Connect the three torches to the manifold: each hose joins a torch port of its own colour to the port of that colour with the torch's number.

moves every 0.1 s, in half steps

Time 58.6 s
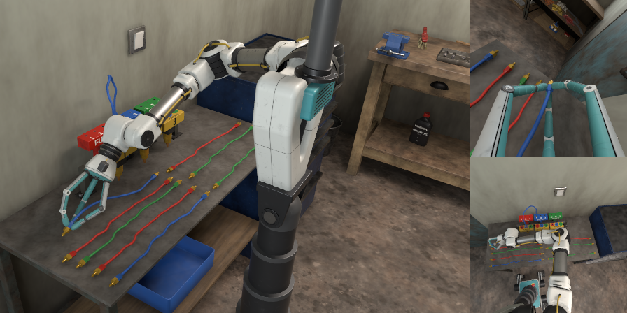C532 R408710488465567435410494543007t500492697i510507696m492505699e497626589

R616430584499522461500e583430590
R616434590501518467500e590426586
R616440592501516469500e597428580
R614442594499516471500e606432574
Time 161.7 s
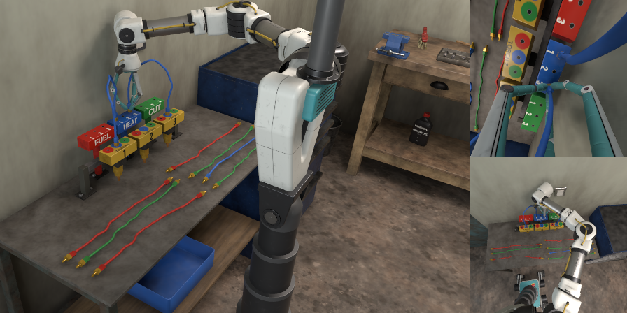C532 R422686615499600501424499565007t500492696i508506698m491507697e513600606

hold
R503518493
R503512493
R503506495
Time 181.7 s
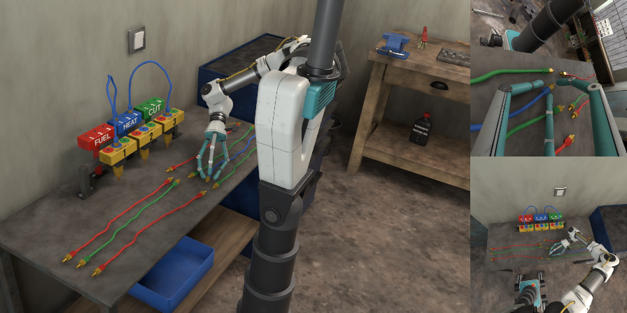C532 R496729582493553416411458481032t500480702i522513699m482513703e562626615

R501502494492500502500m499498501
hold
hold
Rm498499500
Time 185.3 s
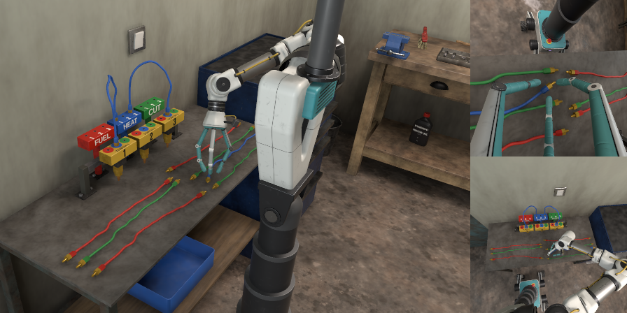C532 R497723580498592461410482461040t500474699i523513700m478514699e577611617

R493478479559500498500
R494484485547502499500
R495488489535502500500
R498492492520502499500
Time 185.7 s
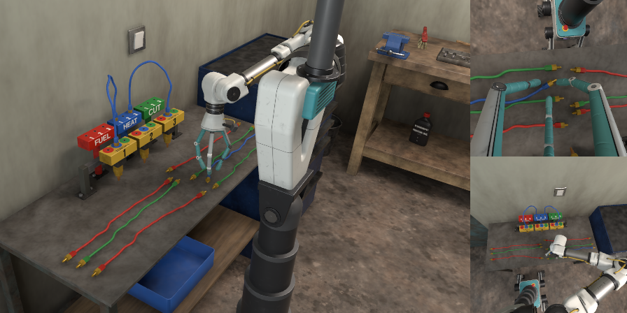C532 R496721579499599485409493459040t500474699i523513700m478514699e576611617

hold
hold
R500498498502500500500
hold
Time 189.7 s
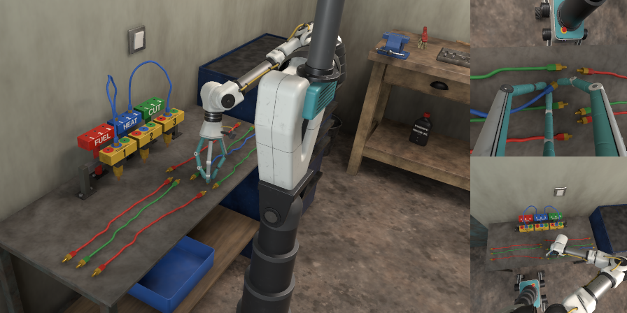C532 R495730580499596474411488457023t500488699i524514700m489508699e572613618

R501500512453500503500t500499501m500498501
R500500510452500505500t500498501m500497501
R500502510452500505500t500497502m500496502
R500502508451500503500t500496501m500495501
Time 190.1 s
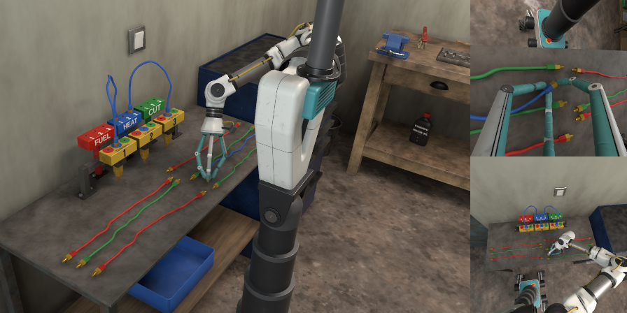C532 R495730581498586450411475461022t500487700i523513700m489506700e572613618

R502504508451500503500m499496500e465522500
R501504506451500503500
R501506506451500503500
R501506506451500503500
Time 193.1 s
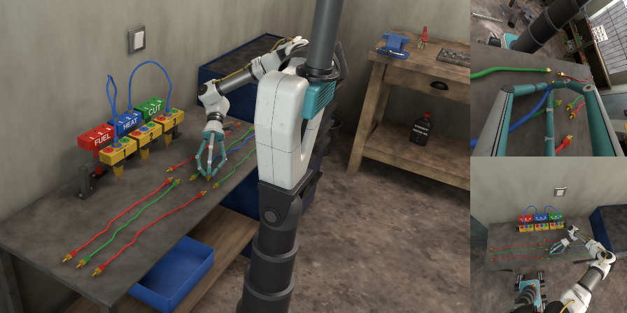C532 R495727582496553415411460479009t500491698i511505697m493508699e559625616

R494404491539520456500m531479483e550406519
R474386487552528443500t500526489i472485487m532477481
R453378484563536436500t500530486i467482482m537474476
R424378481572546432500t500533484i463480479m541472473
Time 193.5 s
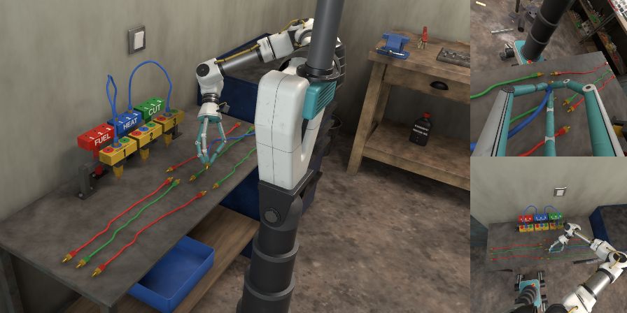C532 R492712582504572431402491485008t500492698i511505697m493508699e566610619

R399384480579554432500i462480479
R381388483584560437500t500533484m541471473
R373390491586562445500i461480478e333410479
R370392499586560455500
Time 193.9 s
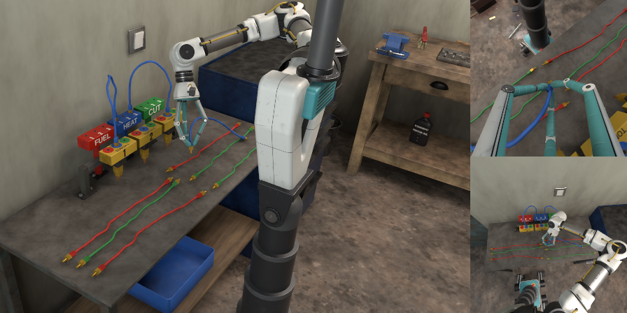C532 R479698581516590460404523513008t500492697i513504697m496510699e548598618

R371392510582558462500i458483477m537468473
R370406524574550473500t500529486i453491477m526463477
R367428537565544479500t500509498i486505499m504482497e338448421
R369456547552534486500t500502502i495510504m494488504e351474418
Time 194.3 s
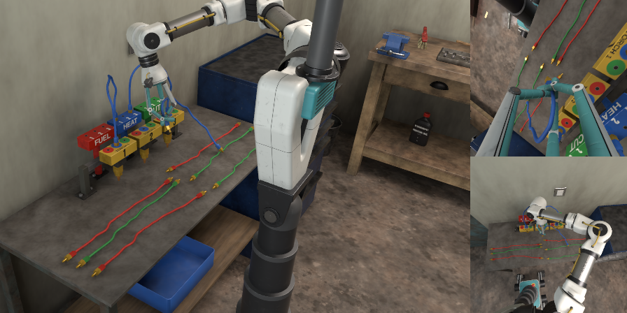C532 R456682587530595497421527555027t500514689i492483685m527500684e520585608

R378482551539524491500t500496505i502514508m487492508e373496421
R401506544526516496500t500494506i505516508m483494509
R434526532516508498500t500492506i507517508m481495509
R465530516t500493505m481494508
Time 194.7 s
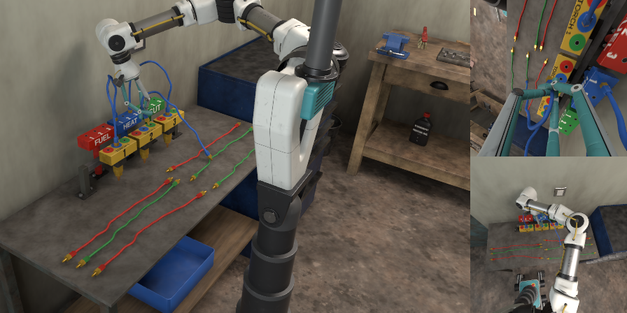C532 R439681595535593509429520567024t500512694i496484691m526502689e502586597

R485520508i506517507m481494508
Rt500493504m480495508
R500500498502500501500i506517507
Rt500492504i507518507m479496508
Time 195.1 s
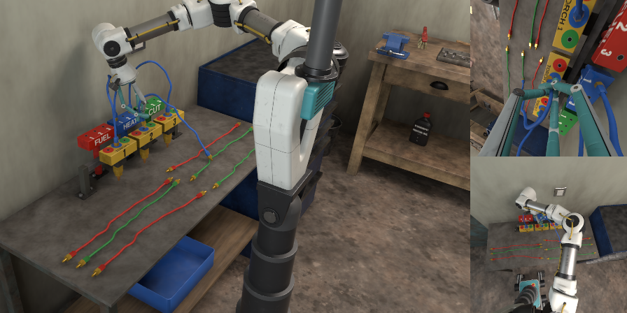C532 R437684597534593511429518568023t500512695i496484692m525502691e500588596

Rm479496508
Rt500492503i507518506m479496508
hold
hold
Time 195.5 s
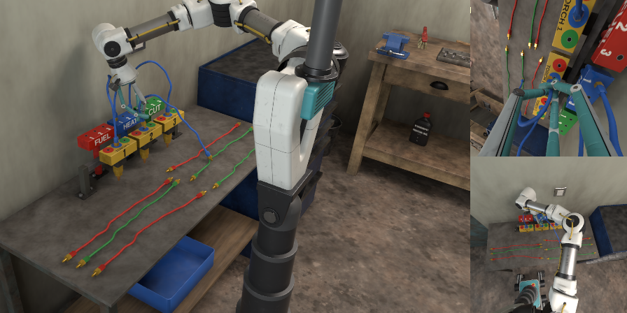C532 R437684597534593511429518568021t500511696i497484693m524503691e500588596

Rt500492503m479495508
Ri507519506
R503496497503500505500
R506494499508500515500
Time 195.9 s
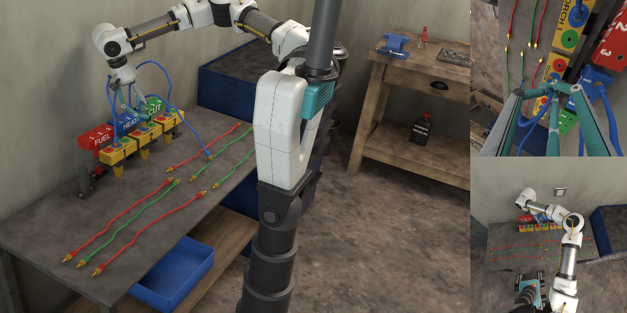C532 R437684597534593512429517568021t500511696i497484693m524503692e501588596

R510492500509500522500
R512492499513500528500
R514494499514500532500
R512496497514500532500
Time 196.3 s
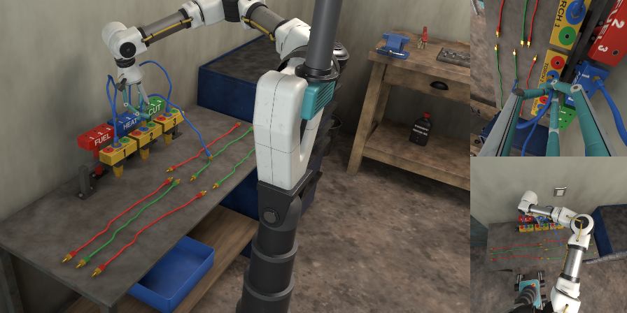C532 R438684598523596517428505569021t500511696i497484693m524503692e509584602

R512500497512500532500m479495507e562488535
R512500497511500530500
R510500498507500523500
hold
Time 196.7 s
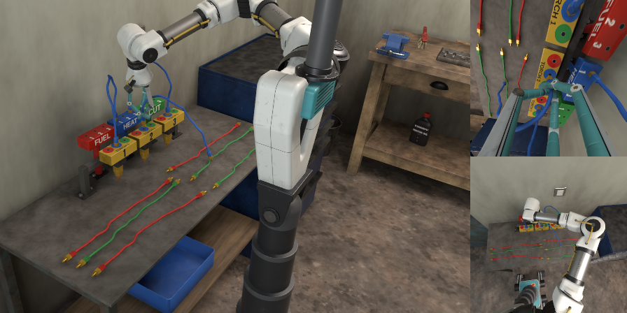C532 R438684598505597524428487569021t500510696i497484693m523503692e518583607

hold
hold
hold
R501496496
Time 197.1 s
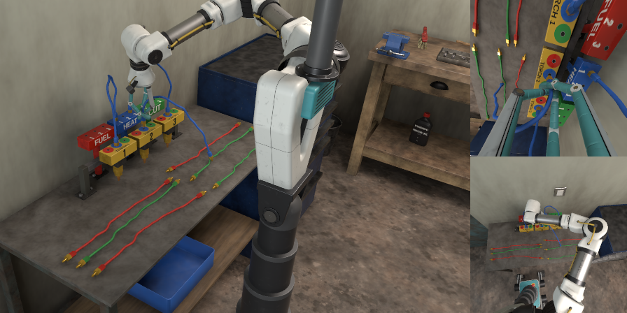C532 R438684598502597524429485568021t500510696i497484693m523503692e519583607

hold
R501498496502500500500
R501500496505500503500
R501502498505500505500
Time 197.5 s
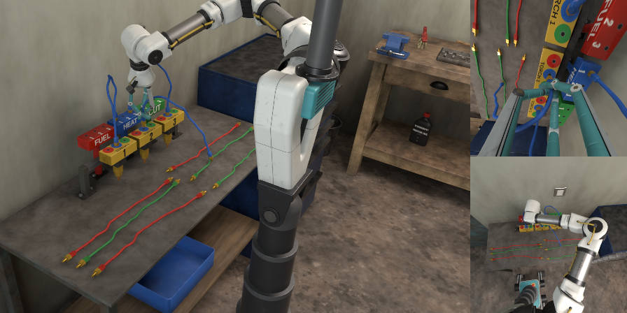C532 R438684598502597525429484568020t500510696i497484693m523503692e519583607

R501506498
R502508500
R501512498
R501514496
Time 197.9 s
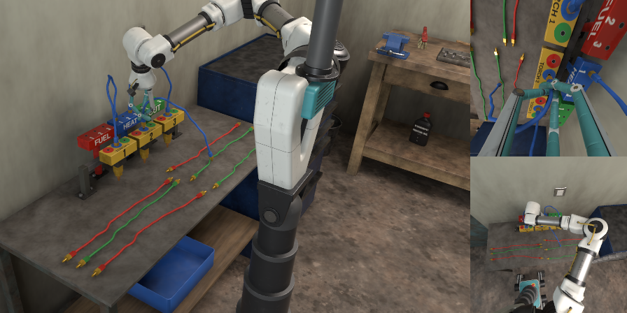C532 R438686598500597526429482568020t500510696i497484693m523504692e520584608

R501516496
R501514496
R501510498
hold
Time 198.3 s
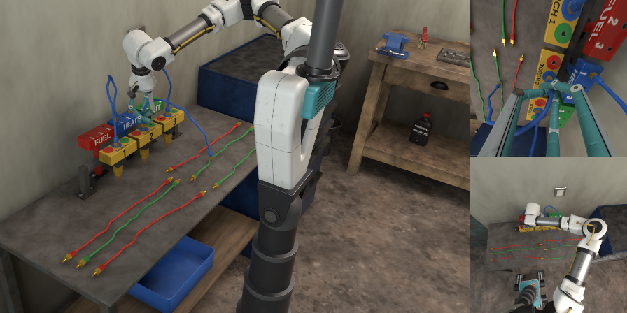C532 R438687598500596526429481568021t500511696i497484693m523504692e519585608

hold
hold
R501504498
hold
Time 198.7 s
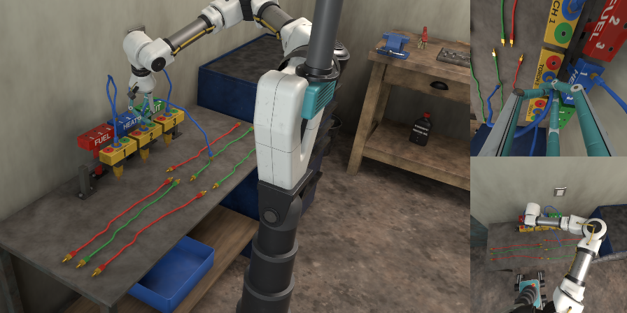C532 R438688598500596526429481568021t500511696i497484693m523504692e519585608

hold
R503502497
R503504497
R503510497
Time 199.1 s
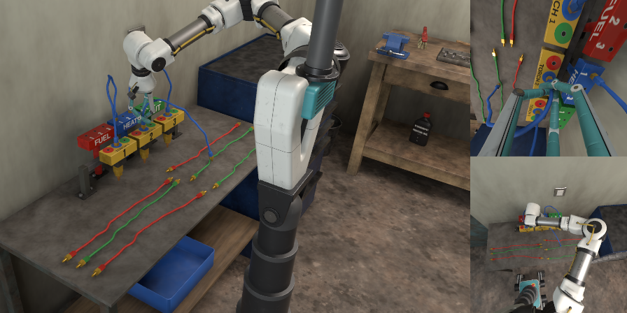C532 R438688598500596526429481568021t500511696i497484693m524504691e519585608

R503514497
R503518497
R503522497
R503524497
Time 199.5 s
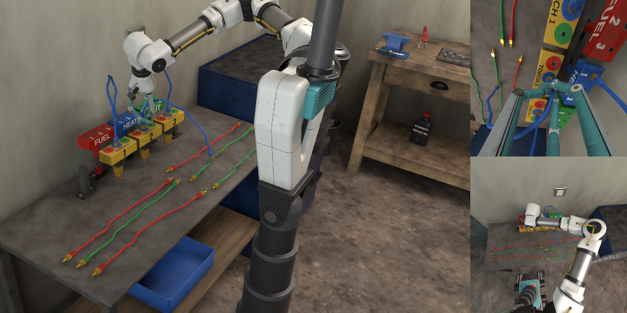C532 R438689598499596526429481568021t500511695i497484692m524504691e519586608

R506526499
R506526499
hold
R504520499
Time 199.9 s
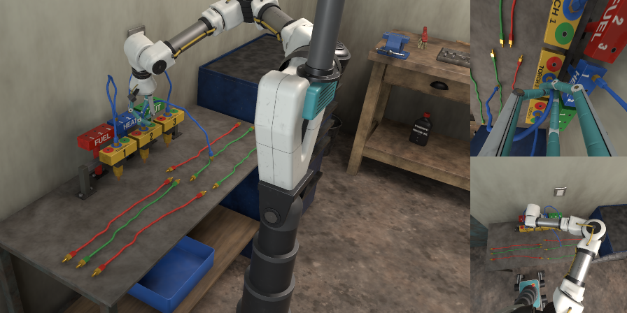C532 R438690598499596526429481568021t500512695i497484692m524504691e519587608

R503510497
R503508497
hold
hold
R503502497
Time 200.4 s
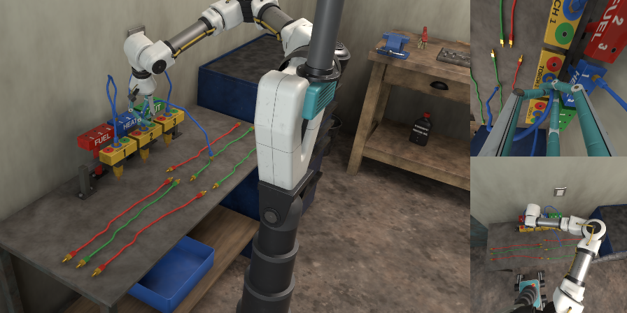C532 R438690598499597526429481568021t500511695i497485692m524504691e519586608

R503498495
R503496495
R501494496
hold
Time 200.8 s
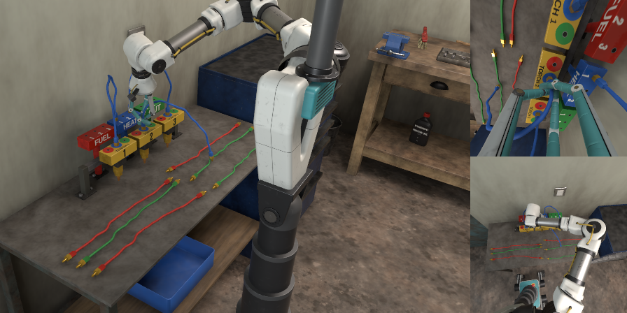C532 R438690598500597526429482568021t500511696i498485693m524504691e519586608

hold
hold
hold
hold
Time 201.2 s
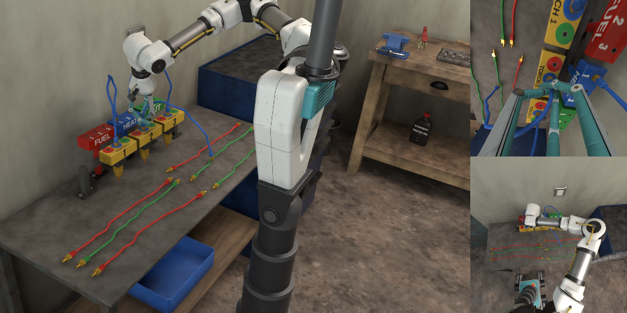C532 R438690598500597526429482568021t500511696i498484693m523504691e519586608

Rt500490500i519510507m483511509
Rt500493498i520511508m481512509
Rt500493498i519512508m481512509
Rt500491499i518514508m479511507
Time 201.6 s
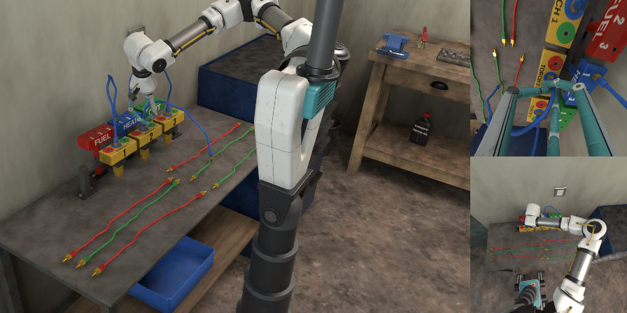C532 R439689598500596526429482568010t500504694i504486695m506516700e519586608

Rt500485504i518515508m482510505
Rt500488505i517516508m488507502
Ri516519508m497502499
R498500500i512522505m501500499
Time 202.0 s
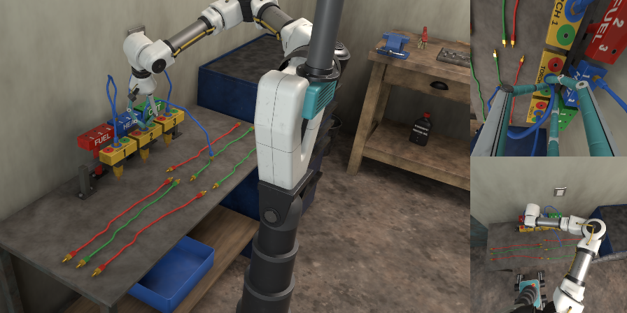C532 R439689597500597526429482568024t500490698i516490700m489525704e519586608

Ri509524504
Ri508524504
Ri508523503
Ri509524503
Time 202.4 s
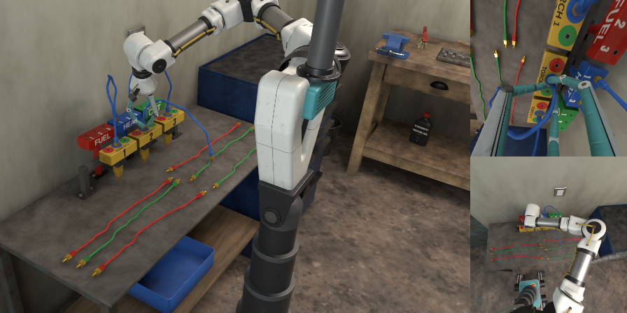C532 R439689597501597526429482568024t500490698i518494699m490525704e519586608

Ri510524504
Ri513524505
Rt500494501i505501500m495496499
Rt500489501i498495497m491493498
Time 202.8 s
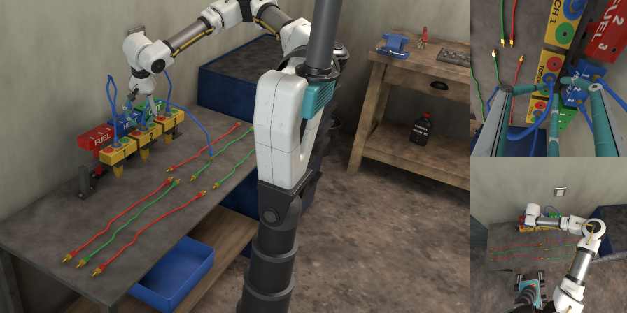C532 R438690598500597526429482568036t500489698i531518703m489524704e519586608

R503496495t500488501i494494497m489493498
Rt500491501i495497498m493494497
Ri497499499m496496498
Rt500497500i498500499
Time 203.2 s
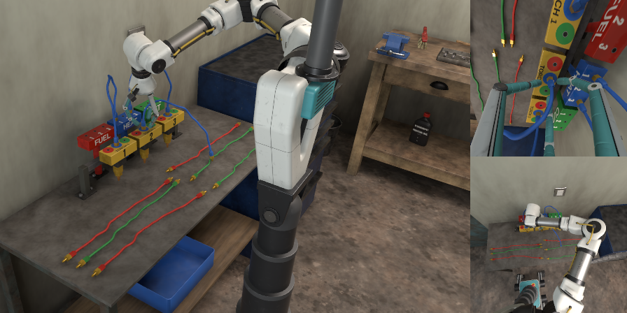C532 R439690598500597526429482568039t500475700i524512700m479514700e519586608

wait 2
Rt500499500i500501500m499499499
hold
R501488496t500496500i503502500m496502500e502492500
R501474496i503502500e504484499
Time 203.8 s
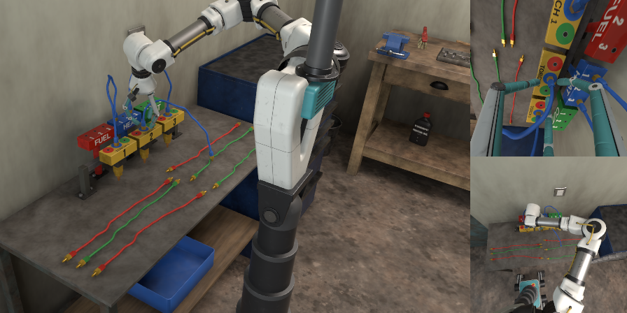C532 R439689598500596526429482568044t500471699i525514699m475514700e519586608

R501450496500500502500e513474501
R503424495503500503500m499500500e521466503
R509398494504498507500e536452506
R515374492506498509500
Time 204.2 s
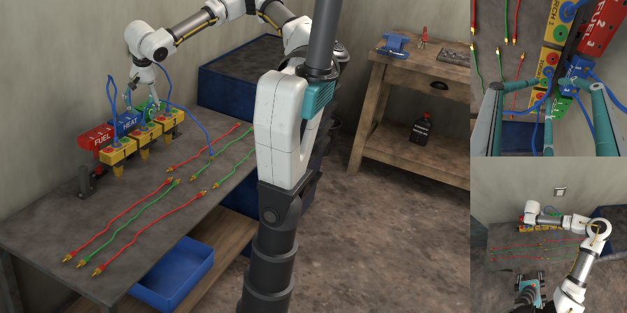C532 R439677598498596527429479567047t500470699i526515699m474515700e522580608

R540372485509496510500
R574386474508492508500
R609416466508488506500e613468527
R635446464507482503500e626486530
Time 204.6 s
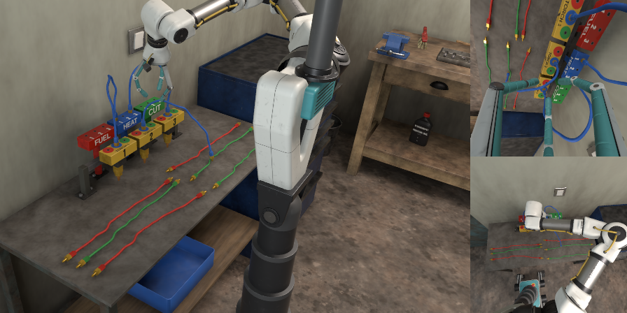C532 R450660595491595531427472563047t500470699i526515699m474515700e534572611

R650474473505476495500e634504530
R656496490503466487500e642526528
R652512516501456477500e645542524
R645524540497446470500e650554516
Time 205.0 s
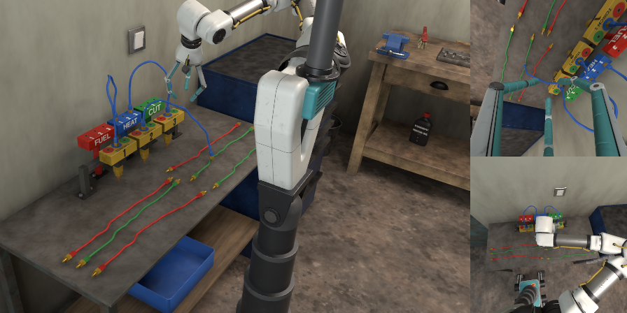C532 R474660595491595531415477547047t500470699i526515699m474515700e556574616

R636534556496438464500e646564509
R630542566493434463500e644580501
R626554565491430461500e632590494
R620572558489428460500
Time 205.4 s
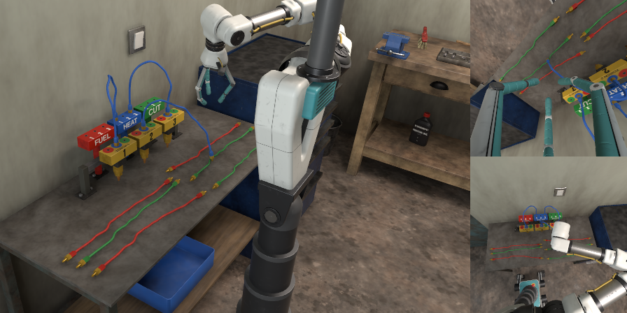C532 R495667605500597525401496514047t500470699i526515699m474515700e578586617

R596596541489430462500
R558622519488436468500
R517640502490448474500
R486648495492462481500e442538516
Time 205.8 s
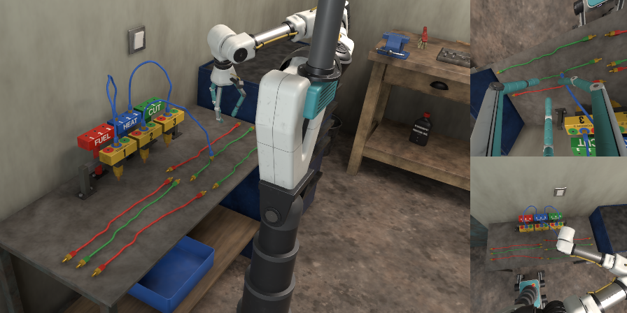C532 R505686608509597520403513481047t500470699i526515699m474515700e585594616

R470644495495476489500e428542517
R462632496499486494500
R463610500e440546508
R467588499
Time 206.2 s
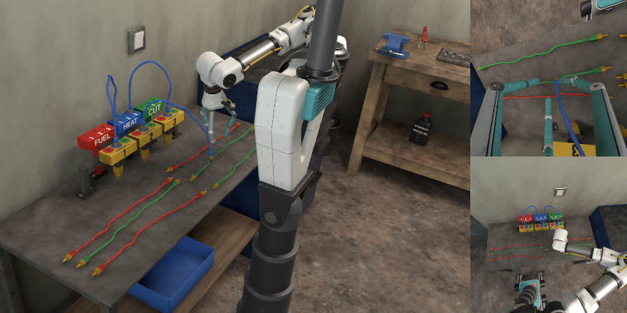C532 R499707609512597520405517473047t500470699i526515699m474515700e572600618

R475562500
R485536499
hold
hold
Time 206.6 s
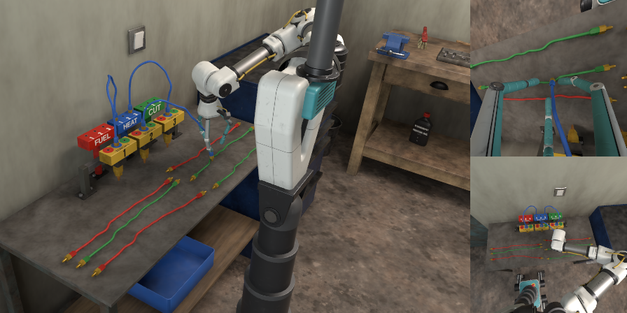C532 R497713609512597520405517472047t500470699i526515699m474515700e568604619

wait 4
R500498498
hold
hold
hold
R503514503487494505500
R504530509478486509500
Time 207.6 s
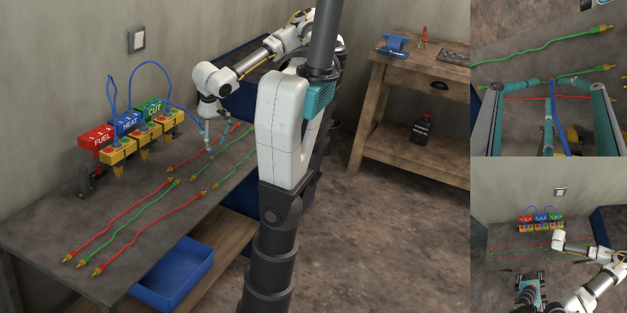C532 R496714609511598519406516471047t500470699i526515699m474515700e568604619

R503546514474484510500
R501550512476486510500
R497544507483490508500
R497534503
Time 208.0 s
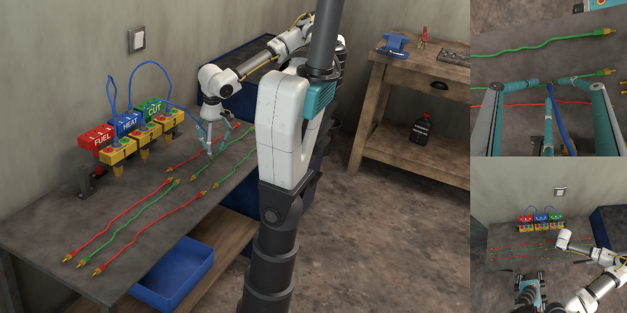C532 R496721610506600507407508463047t500470699i526515699m474515700e572606618

R498520499
hold
hold
hold
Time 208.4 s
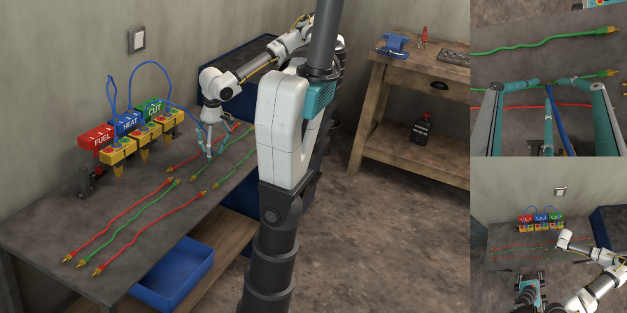C532 R496725610504600505408505462047t500470699i526515699m474515700e572607618

hold
R501498498t500502500i498499500m503499500
Rt500508500i493496500m508496500
Rt500512500i490494500m511494500
Rt500512500i490494500m511494500
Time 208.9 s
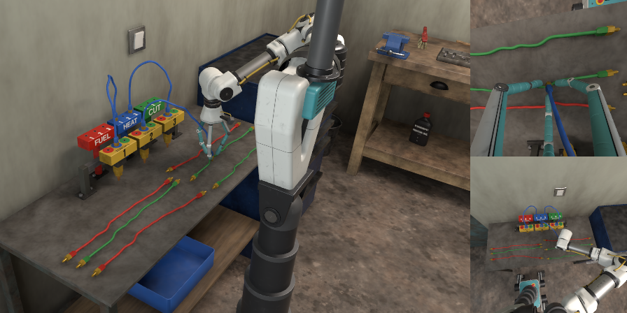C532 R496725610504600505408505462027t500480699i518510700m483510700e572607618

R501496498t500512500i490494500m511494500
Rt500504499i495497498m506497498
R499494496t500515494i481489492m519489491
Rt500505499i494497498m507496498
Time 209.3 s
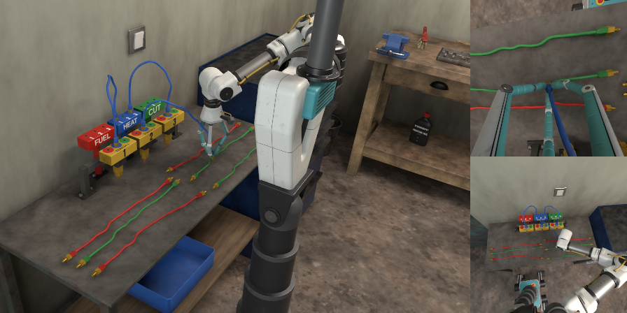C532 R496725610504600505408505462009t500489698i510506698m491505698e572607618

Rt500517494i478488491m521487491
Rt500529487i463479480m536479480
R501498498t500534483i457476474m543475473
Rt500533484
